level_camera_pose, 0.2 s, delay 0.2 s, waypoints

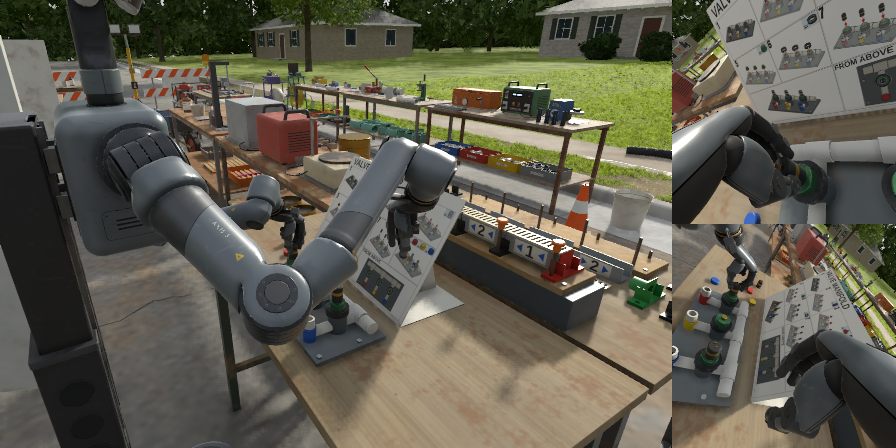R 134 389 797, -1 100 0, -12 0 99, 37, tips 16 20 123, 26 74 124, 6 74 125, -13 40 66. L -124 525 1076, 0 100 0, -42 0 -91, 21, tips 17 -28 124, 25 -64 125, 6 -67 125, -13 -40 66. Base. Camera 665, 0 39 92, 100 0 0
R534597449499600500488500599037t500500500i500500500m500500500r500500500 L469631519500600500458500409021t500500500i500500500m500500500r500500500 B500500500

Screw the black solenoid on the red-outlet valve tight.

R533597449499600500488500599039t499500500i500500501 L468631519500600500408500461003t503469487i498518494m500517493r500500495
